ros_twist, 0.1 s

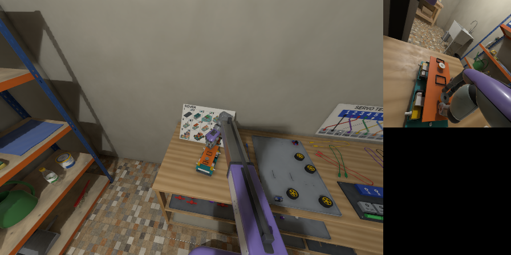R 737 156 914, 1 -1 -100, -74 68 -1, 21, tips 15 29 122, 24 66 123, 6 65 123, -9 31 78, -18 32 69. Base. Camera 40 186 1680, 75 13 -65, 17 -99 0

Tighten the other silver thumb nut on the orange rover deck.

twist: {linear: {x: 0.000, y: 0.000, z: 0.000}, angular: {x: 0.02, y: 0.00, z: -1.80}}
gripper: {position: 0.004}
thumb: {thumb_x: 0.000, thumb_y: 0.028, thumb_z: -0.008}
index: {index_x: -0.003, index_y: -0.014, index_z: 0.000}
middle: {middle_x: 0.000, middle_y: -0.014, middle_z: -0.004}
ring: {ring_x: 0.000, ring_y: -0.005, ring_z: -0.010}
little: {little_x: 0.005, little_y: -0.005, little_z: -0.016}
cmd_vel: {linear: {x: 0.000, y: 0.000}, angular: {z: 0.00}}
